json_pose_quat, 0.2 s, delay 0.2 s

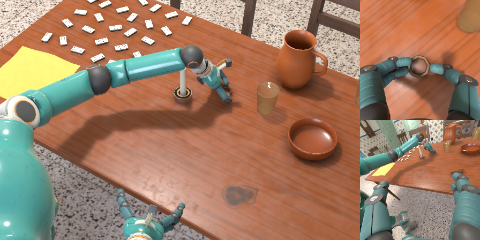R 403 -99 243, 28 90 -34, 90 -37 -24, 126, tips 0 -75 146, 12 74 147, -12 74 147. L 748 452 11, 54 10 -84, 4 -99 -9, 36, tips 0 27 130, 12 -23 130, -12 -30 132. Camera 314 -916 1427, 13 66 -74, 98 -21 -1
{"right": {"position": [0.403, -0.099, 0.243], "rotation": [0.397, -0.717, -0.394, -0.417], "gripper": 0.126, "thumb": [0.000, -0.075, 0.146], "index": [0.012, 0.074, 0.147], "middle": [-0.012, 0.074, 0.147]}, "left": {"position": [0.748, 0.452, 0.011], "rotation": [0.051, -0.958, -0.006, -0.281], "gripper": 0.036, "thumb": [0.000, 0.027, 0.130], "index": [0.012, -0.023, 0.130], "middle": [-0.012, -0.030, 0.132]}}

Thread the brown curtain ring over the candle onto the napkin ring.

{"right": {"position": [0.402, -0.099, 0.243]}, "left": {"position": [0.748, 0.452, 0.062], "rotation": [0.054, -0.957, -0.010, -0.285], "gripper": 0.021, "thumb": [0.000, 0.024, 0.129], "index": [0.012, -0.024, 0.130], "middle": [-0.012, -0.023, 0.130]}}
